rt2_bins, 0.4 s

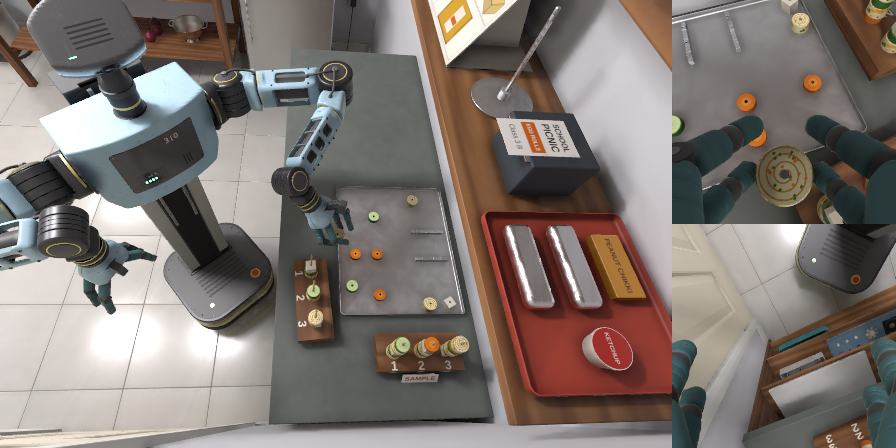R 302 -219 273, 0 0 -100, -39 92 0, 112, tips 19 -66 131, 19 66 131, -19 66 131, -19 -66 131. L 510 247 205, 56 31 -77, 49 -87 0, 27, tips 19 22 131, 19 -21 130, -19 -26 131, -19 26 131. Base. Camera 765 -105 1027, -31 38 -87, 68 73 8

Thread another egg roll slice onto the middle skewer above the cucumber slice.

0 128 128 128 128 128 128 0 128 128 128 128 128 128 128 128 128 128 128 128 139 61 130 129 129 183 193 128 128 128 128 128 128 128 128 128 128 128 128 128 128 128
